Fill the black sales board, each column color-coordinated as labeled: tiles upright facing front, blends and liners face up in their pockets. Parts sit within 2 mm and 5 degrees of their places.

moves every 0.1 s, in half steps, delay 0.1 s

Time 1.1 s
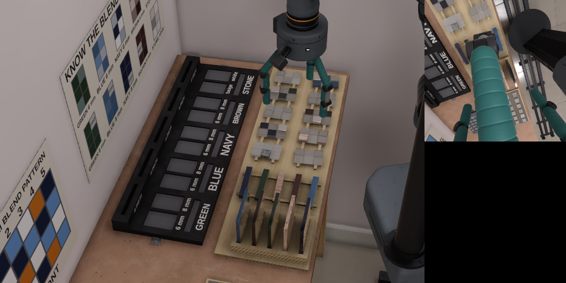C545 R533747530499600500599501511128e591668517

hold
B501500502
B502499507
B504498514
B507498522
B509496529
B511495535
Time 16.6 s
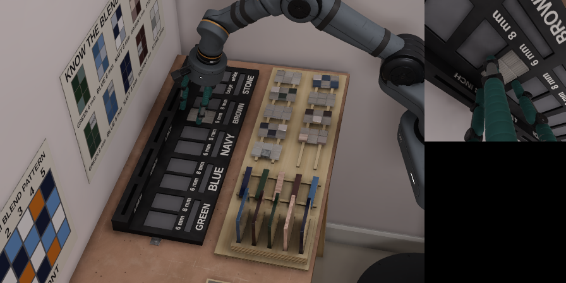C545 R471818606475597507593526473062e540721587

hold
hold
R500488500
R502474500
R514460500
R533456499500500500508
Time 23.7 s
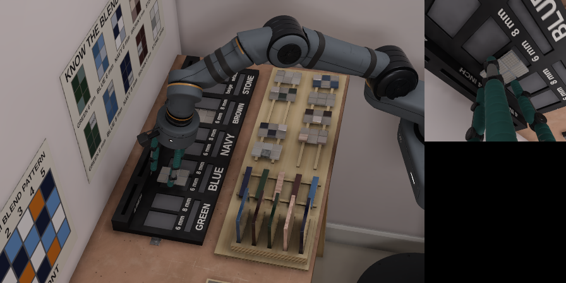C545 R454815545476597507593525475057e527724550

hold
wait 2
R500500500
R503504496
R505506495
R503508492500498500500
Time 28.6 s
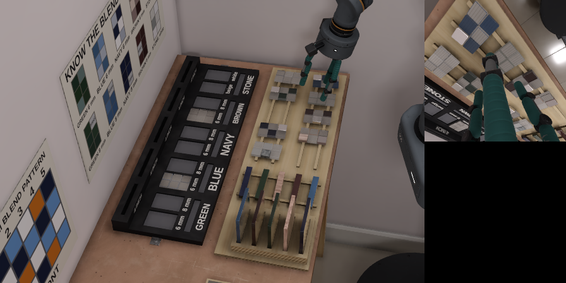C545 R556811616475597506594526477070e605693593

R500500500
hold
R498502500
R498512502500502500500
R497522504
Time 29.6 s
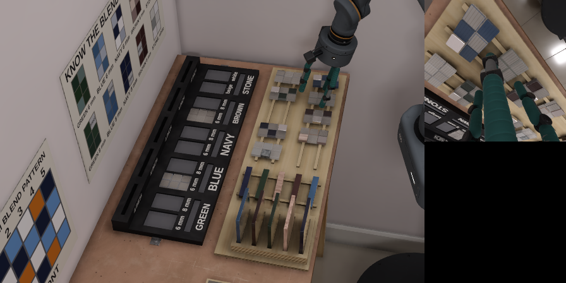C545 R555817617475597506594526476070e600696596

hold
R500500500
R500500500500500500484
R500500500
hold
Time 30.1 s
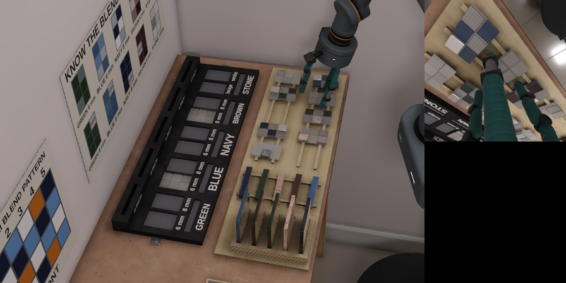C545 R555818616475597506594526476068e600696596

hold
hold
hold
hold
R500500500500500500507
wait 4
R500488500
R496474497
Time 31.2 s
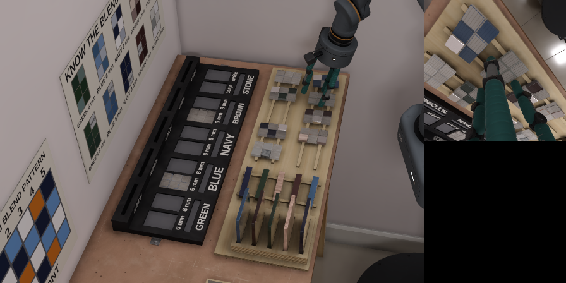C545 R555818616475597506594526476057e600696596

R486464486
R470460471
R447472453
R431490436e455496466
R424500431e448504469
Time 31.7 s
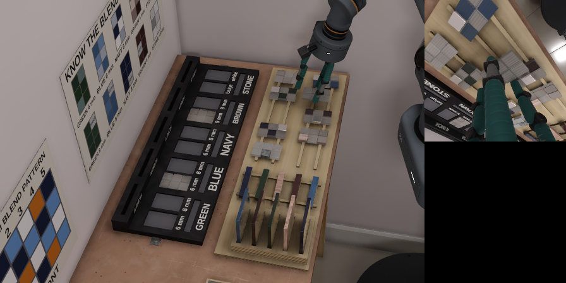C545 R549809610475597506593526476057e599691590

R422500429e446506471
R425500427500502502500e442506469
R424500429
R424500429
R424500429500500500500
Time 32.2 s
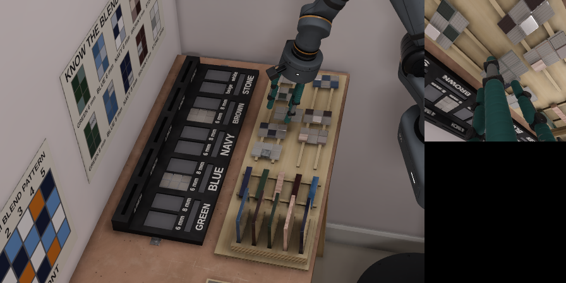C545 R528809591475597507593526475057e583692581

R426502429
R426500431
R424500429
R424500429
R424500429
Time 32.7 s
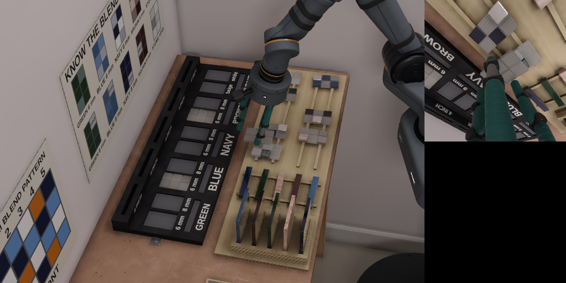C545 R507809571476597506594525475057e566696570

R424500431
R424500431502500502500
R424500429
R424500429
R424500429
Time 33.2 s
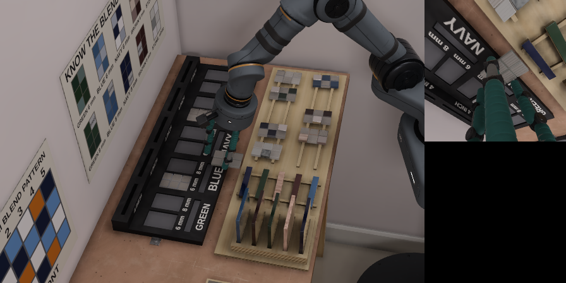C545 R486809551476597507594525475057e549702557

R426502429500502502500
R424500429
R422500429
R424500429
R424502431
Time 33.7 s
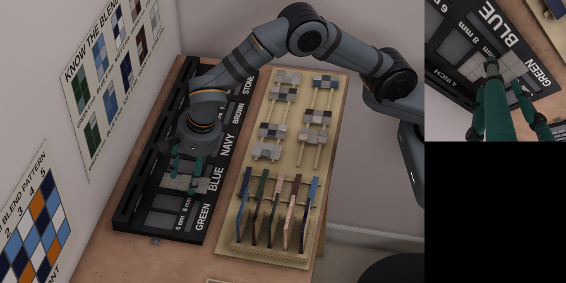C545 R465810531477597507594524474057e533713542

R428502434
R438510444
R452516456
R472520475
R487520492
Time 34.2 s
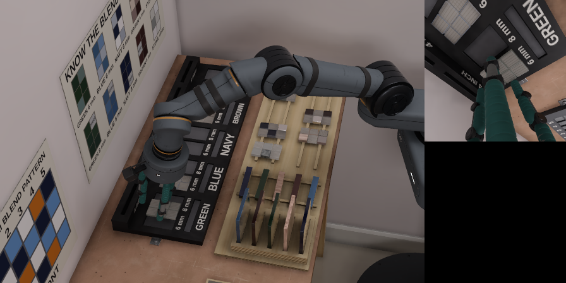C545 R448812515477597507594524474057e520728527

R496512499
hold
hold
R500500500
R500504500
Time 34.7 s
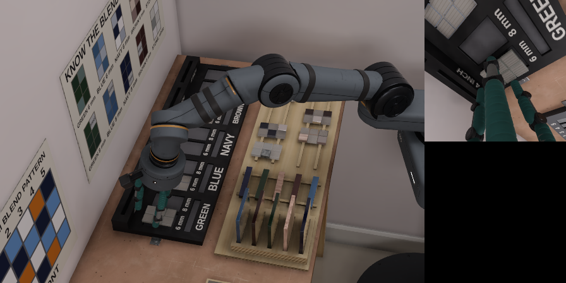C545 R447815514476597507593525474057e519730526

R500510500
R502510500498500500500
R502508500
R500506500
R500506500
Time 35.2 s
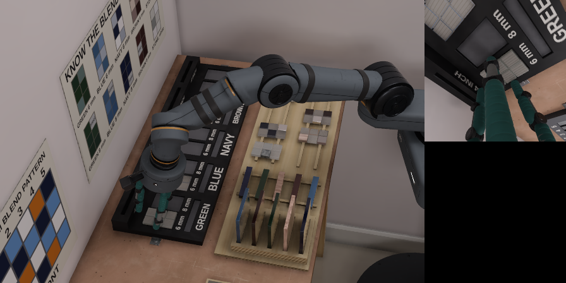C545 R447817514476597506593525474057e519731526

R500506500
R500506500
hold
hold
hold
R500502500500500500510
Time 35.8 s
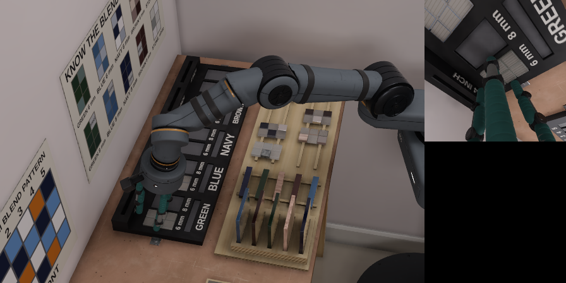C545 R447818513476597506593525474057e519732526

R500502500500500500505
hold
hold
hold
hold
R500488500
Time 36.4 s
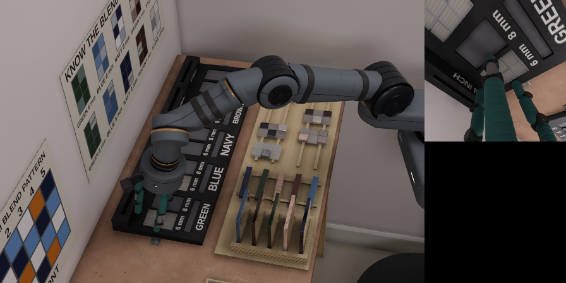C545 R447818514476597506593525474061e519732527

R502474502
R510458516
R523454534500500500508
R539466561
R554486580
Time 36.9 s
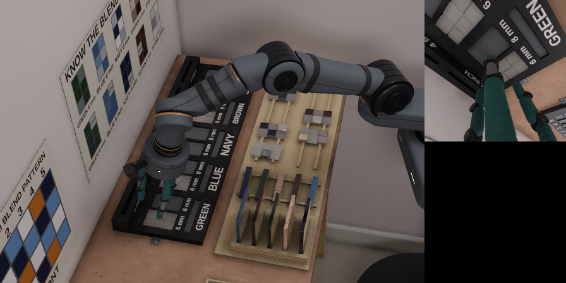C545 R449810517475597506593525474062e522725530

R561496587
R563498587e548460570
R563500587
R561500589500500498500
R561500589
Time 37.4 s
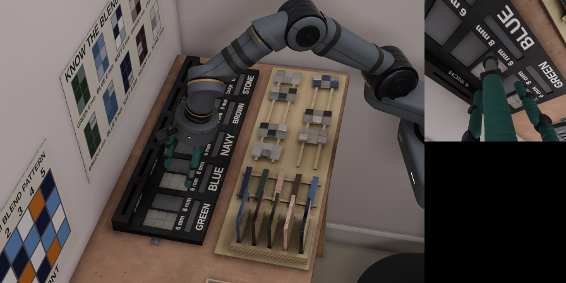C545 R467809543475597506593526474070e535712548

R561500587
R563498587
R561498587
R561500587
R561500589
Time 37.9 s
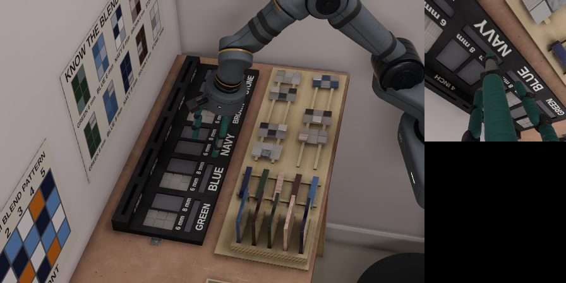C545 R483808567475597506593526474070e549703564

R561500589
R561498587
R561498587
R561500589
R559500586
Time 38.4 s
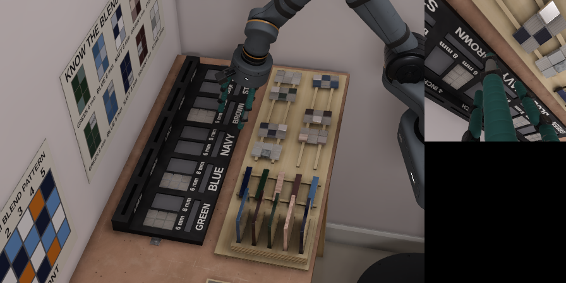C545 R500808591475597506593526474070e562699578

R561500589
R561500589
R561498589
R561498587
R561500589e549508548
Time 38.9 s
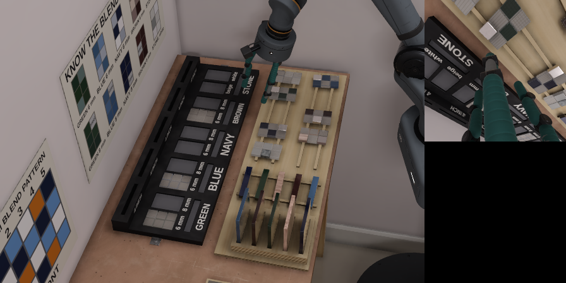C545 R517808616475597507593526474070e574698592

R559500586
R560500582
R549504571
R538510555
R523516534
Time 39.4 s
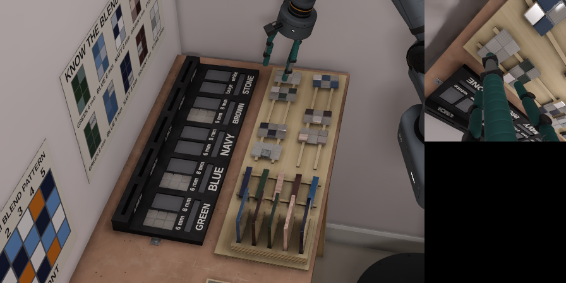C545 R532808638475597506593525474070e586700604

R511518518
hold
hold
R500500500
hold
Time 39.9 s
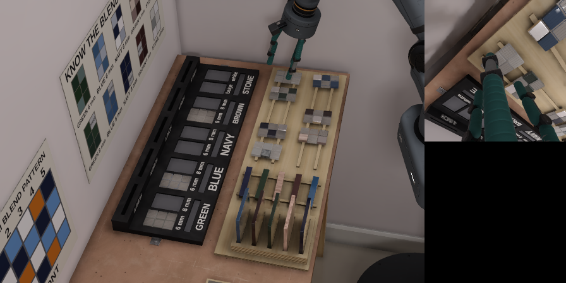C545 R534811641475597507593525474070e587702607

R500502500
R497512504
R497522506500504502500
R497526506
R500524502
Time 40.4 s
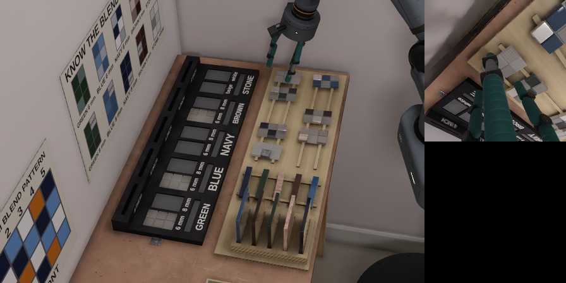C545 R534814642475597507593526473070e586703608

R500516500
R500508500
R500504500
hold
hold
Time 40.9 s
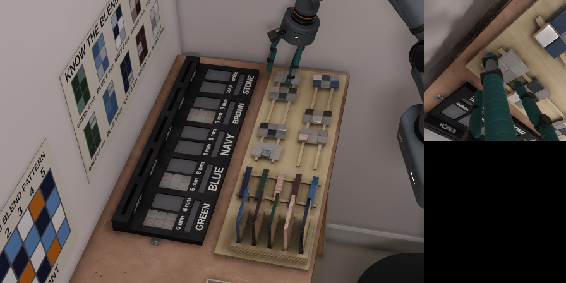C545 R534818642475597507593526473070e584705610

R500500500500500500484
hold
hold
hold
hold
hold
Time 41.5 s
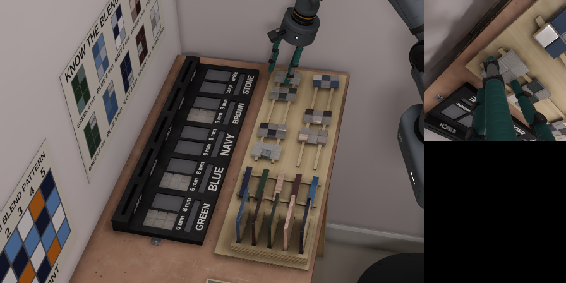C545 R534818642475597507593526473057e584705610

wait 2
R500486500500500500507
R496472497
R484462485
R465460468
R444474446
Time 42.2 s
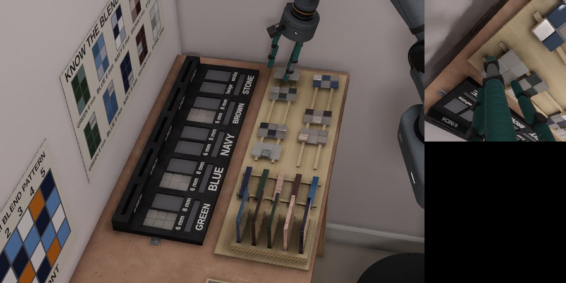C545 R532812641474596507592527473057e585702607

R428490432
R421500425
R421502425
R421500425
R421500425502498500500e448510459
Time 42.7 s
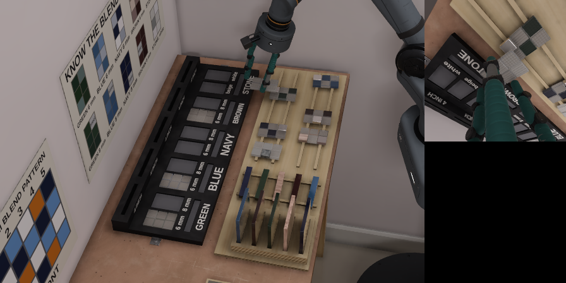C545 R513809623475597507593526473057e572701597

R421502425
R421500423500498502500
R421500423
R421502425
R421500427
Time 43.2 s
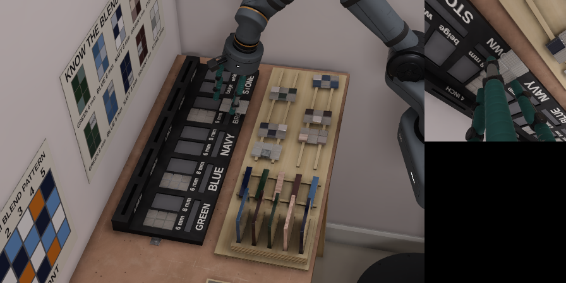C545 R492809602475597507593526474057e557704585

R423500427
R423502425502498502500
R425504427
R435508439
R451516454
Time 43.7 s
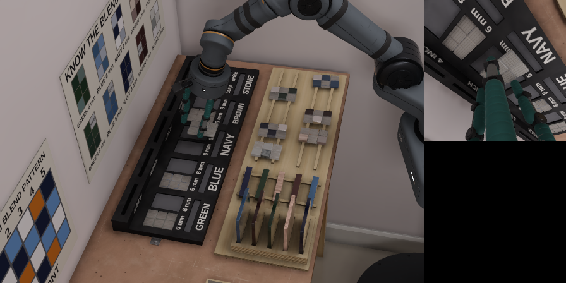C545 R470810581475597507593526475057e541711572

R472522473
R489522490
R498512498
hold
hold
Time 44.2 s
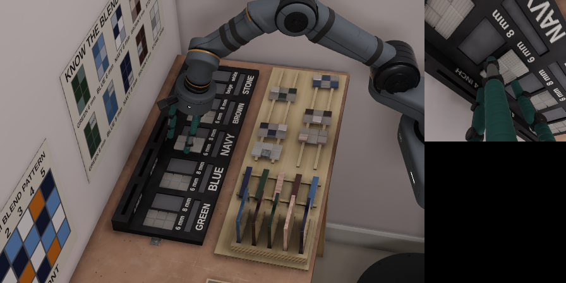C545 R463815574474596507593527475057e534716567

hold
hold
R498504502
R497508504498500502500
R498510502
R500508502
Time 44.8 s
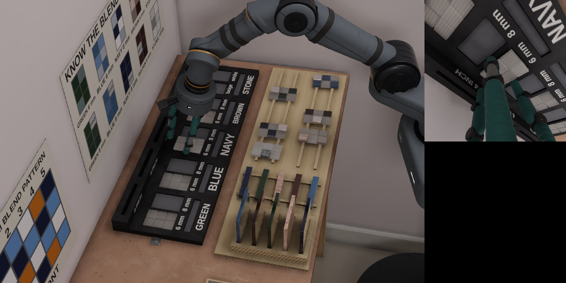C545 R463816574474596507593527474057e534716568

R500506500
R500506498
R500506500
R500504500
R500502500
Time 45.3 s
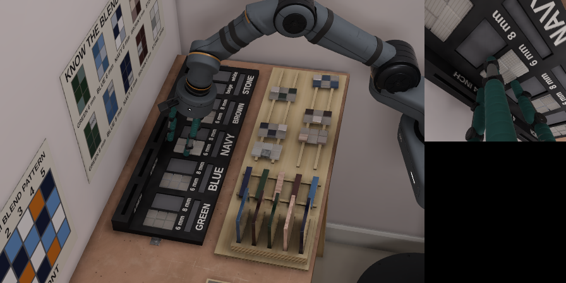C545 R463818575474596506593527474057e533717568

hold
hold
R500500500500500500510
R500500500500500500505
hold
hold
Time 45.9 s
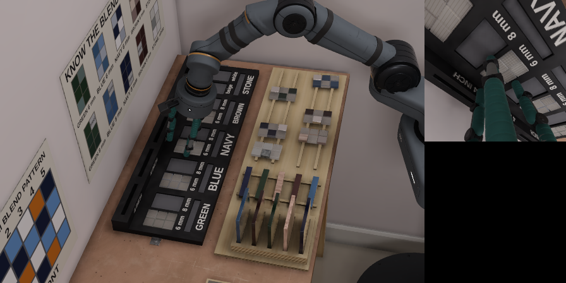C545 R463818575473596506593527474062e533717568

hold
hold
R500488500
R502474500
R512460498
R529456495500500500508
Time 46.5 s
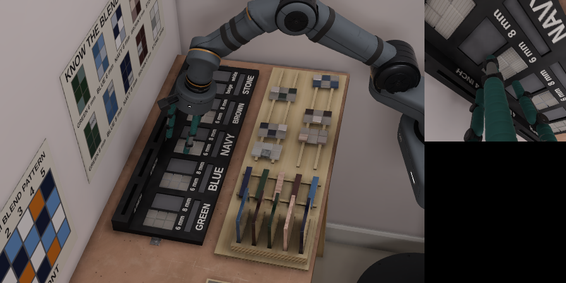C545 R463814575473596506593527474062e534716568

R556466493
R580484491500500498500e562458504
R593494488500502498500e562460502
R593496487e562464502
R593498487501502496500
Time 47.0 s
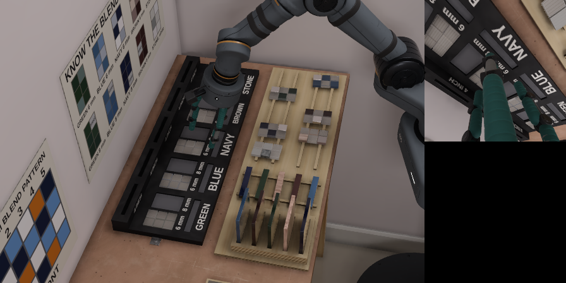C545 R482808572473596507592528474070e549704568

R593498488
R591500486
R589500488
R577504490499502496500
R560510491
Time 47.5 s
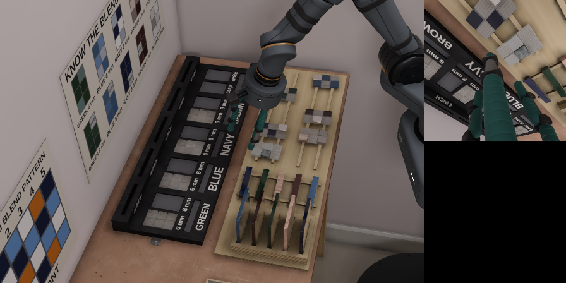C545 R507807569474596508592527473070e566695568

R535516494
R517518497
R506512499
hold
hold
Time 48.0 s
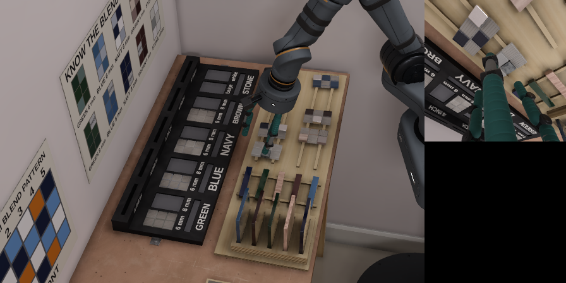C545 R514811568475597507593526473070e570694568

R500512500
R500524500
R500528502
R500526500
R500518498
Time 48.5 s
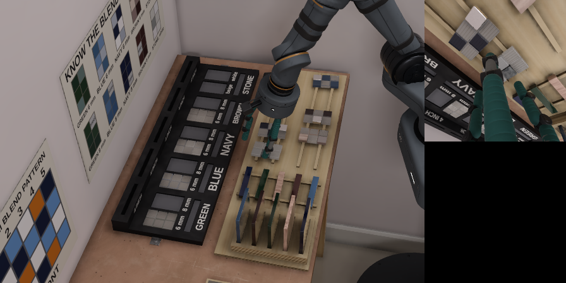C545 R514815568476597507593526472070e567696568

R500510500
hold
hold
hold
R500500500500500500484
hold
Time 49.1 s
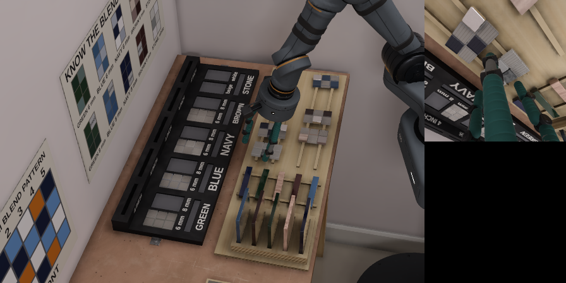C545 R514817568475597507593526473070e565697567

hold
hold
hold
hold
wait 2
R500488500500500500507
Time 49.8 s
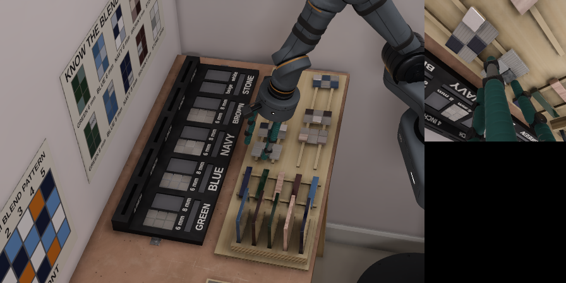C545 R514817568475597507593526473057e565697567

R500474502
R495462517
R488460537
R476474563
R466490584
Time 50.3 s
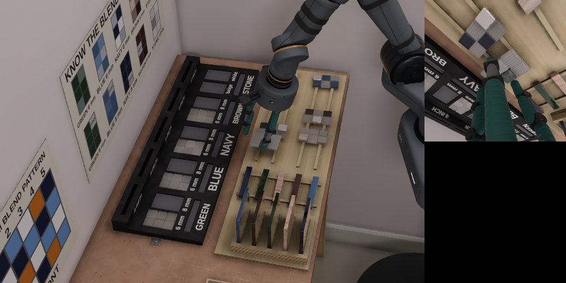C545 R512810572475597507593526473057e569694570

R465498592
R465500594
R465500594
R465502594502498502500
R465502594
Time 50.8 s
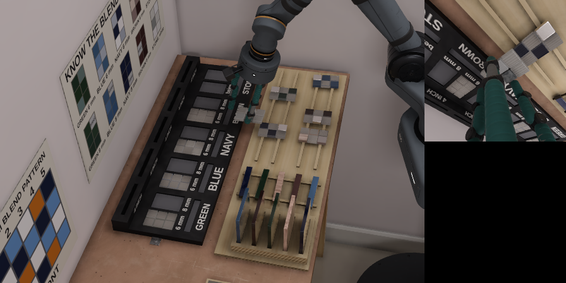C545 R503809596476597507593525472057e564699582

R465502594
R465500592502498500500
R465500592
R465502592
R465502594502498502500
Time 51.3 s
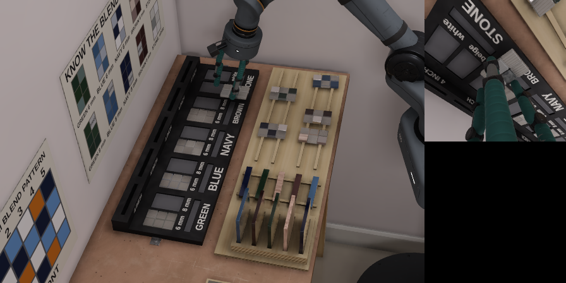C545 R493809621476597506593525474057e557708596

R465502594
R465504590
R470510574
R477518557
R487520532
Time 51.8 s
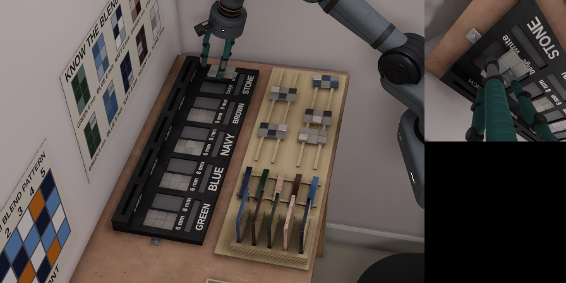C545 R485811645476597506594525475057e549723609

R494520513
R497510504
hold
hold
R500500500
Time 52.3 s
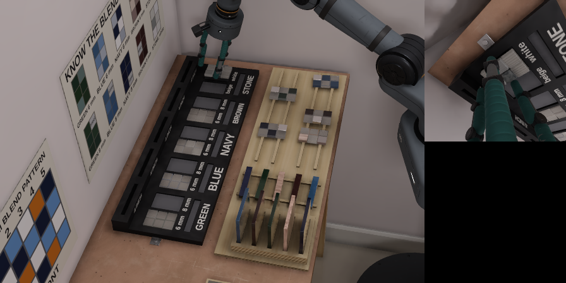C545 R483815650475597507593526475057e547729611

hold
R498504500500500502500
R496506499
R498508500500498502500
R498506500
R500504500
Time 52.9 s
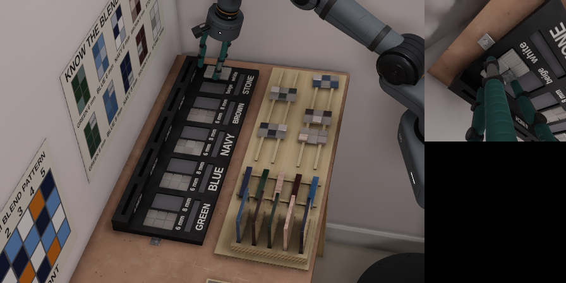C545 R482816650474596507593527476057e547729611

R500506500
R500506500e504506503
R500506500e504506503
Re504502501
hold
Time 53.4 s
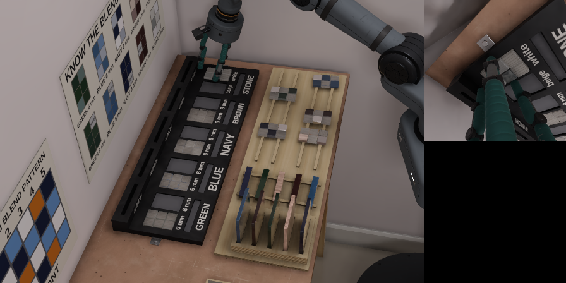C545 R482818650474596507593527476057e547730612

hold
R500500500500500500510
R500500500500500500505
hold
hold
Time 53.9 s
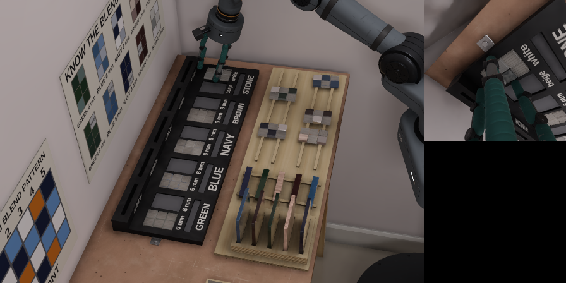C545 R482818650473596507593527476062e548730612

hold
hold
R500488500
R502474498
R511460492
R527454484500500500508
